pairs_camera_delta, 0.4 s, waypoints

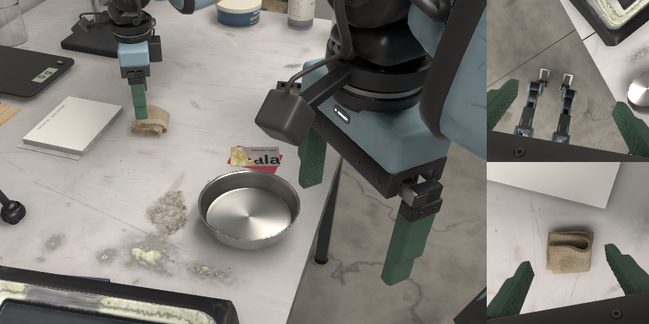R -184 -115 946, -1 78 63, -16 -62 77, 84. L 88 44 431, -1 78 63, -44 -56 70, 110. Camera 567, 1 -78 -63

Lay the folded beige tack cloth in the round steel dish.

R: position x=-2 y=+2 z=+5 rotation rx=-0.1 ry=+12.2 rz=+9.7 | L: position x=+0 y=+0 z=+0
